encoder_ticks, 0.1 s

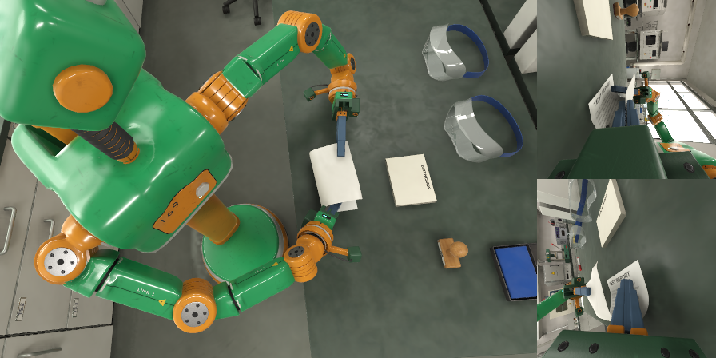R joints 58 -10 -82 58 -80 41 -146, 312 242 866, -15 82 -55, 9 -55 -83, 0. L joints -37 88 -35 65 29 93 120, 252 319 908, 57 -81 -14, 13 -8 99, 2. Torso joints 779. Camera 407 18 1610, -33 19 -93, 75 64 -13
2706,1936,1115,2703,1138,2519,391,0,1624,3046,1647,2787,2374,3107,3412,2,779

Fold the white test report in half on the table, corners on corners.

2705,1932,1114,2696,1137,2521,390,0,1624,3047,1646,2789,2375,3107,3411,0,779
